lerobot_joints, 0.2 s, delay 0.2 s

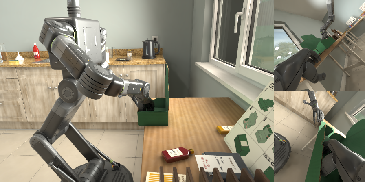R joints 59 33 -95 101 71 -37 -20, 346 -9 777, 1 0 -100, 7 100 0, 60, tips 14 7 124, 20 81 125, 4 83 124, -12 86 122, -27 89 109. L joints -21 38 -7 71 151 -70 -141, 261 287 724, 51 -61 -61, -26 56 -79, 45, tips 15 -17 124, 21 -77 125, 4 -76 125, -13 -72 121, -28 -81 109. Torso joints 338. Base. Camera 524 -955 1216, -21 93 -29, 98 21 -3
{"right_j1.pos": 58.7, "right_j2.pos": 33.4, "right_j3.pos": -95.4, "right_j4.pos": 100.5, "right_j5.pos": 70.6, "right_j6.pos": -37.5, "right_j7.pos": -20.3, "right_grip.pos": 62, "right_thumb_x.pos": 13.6, "right_thumb_y.pos": 7.4, "right_thumb_z.pos": 123.9, "right_index_x.pos": 20.1, "right_index_y.pos": 81.4, "right_index_z.pos": 124.7, "right_middle_x.pos": 4.0, "right_middle_y.pos": 82.7, "right_middle_z.pos": 124.3, "right_ring_x.pos": -12.2, "right_ring_y.pos": 86.0, "right_ring_z.pos": 121.7, "right_little_x.pos": -27.5, "right_little_y.pos": 88.7, "right_little_z.pos": 108.9, "left_j1.pos": -21.5, "left_j2.pos": 38.3, "left_j3.pos": -6.9, "left_j4.pos": 70.8, "left_j5.pos": 151.2, "left_j6.pos": -70.4, "left_j7.pos": -141.1, "left_grip.pos": 47, "left_thumb_x.pos": 14.9, "left_thumb_y.pos": -16.8, "left_thumb_z.pos": 124.4, "left_index_x.pos": 20.9, "left_index_y.pos": -76.9, "left_index_z.pos": 125.2, "left_middle_x.pos": 4.1, "left_middle_y.pos": -76.3, "left_middle_z.pos": 125.1, "left_ring_x.pos": -13.1, "left_ring_y.pos": -72.0, "left_ring_z.pos": 120.9, "left_little_x.pos": -28.0, "left_little_y.pos": -81.1, "left_little_z.pos": 109.1, "t1.pos": 338.0, "forward.pos": 0.0, "left.pos": 0.0, "turn_left.pos": 0.0}

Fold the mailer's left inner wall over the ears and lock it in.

{"right_j1.pos": 58.3, "right_j2.pos": 32.7, "right_j3.pos": -96.0, "right_j4.pos": 99.5, "right_j5.pos": 70.6, "right_j6.pos": -37.7, "right_j7.pos": -20.5, "right_grip.pos": 64, "right_thumb_x.pos": 14.7, "right_thumb_y.pos": 8.9, "right_thumb_z.pos": 124.1, "right_index_x.pos": 20.9, "right_index_y.pos": 84.6, "right_index_z.pos": 125.3, "right_middle_x.pos": 4.3, "right_middle_y.pos": 85.6, "right_middle_z.pos": 125.1, "right_ring_x.pos": -12.1, "right_ring_y.pos": 86.0, "right_ring_z.pos": 121.7, "right_little_x.pos": -27.4, "right_little_y.pos": 89.4, "right_little_z.pos": 108.8, "left_j1.pos": -22.7, "left_j2.pos": 42.2, "left_j3.pos": -1.5, "left_j4.pos": 85.0, "left_j5.pos": 140.1, "left_j6.pos": -67.5, "left_j7.pos": -124.2, "left_grip.pos": 47, "left_thumb_x.pos": 14.8, "left_thumb_y.pos": -16.4, "left_thumb_z.pos": 124.5, "left_index_x.pos": 20.8, "left_index_y.pos": -77.1, "left_index_z.pos": 125.5, "left_middle_x.pos": 4.1, "left_middle_y.pos": -76.3, "left_middle_z.pos": 125.1, "left_ring_x.pos": -12.4, "left_ring_y.pos": -79.2, "left_ring_z.pos": 121.3, "left_little_x.pos": -27.1, "left_little_y.pos": -79.0, "left_little_z.pos": 109.6, "t1.pos": 338.3, "forward.pos": 0.0, "left.pos": -0.1, "turn_left.pos": 0.0}
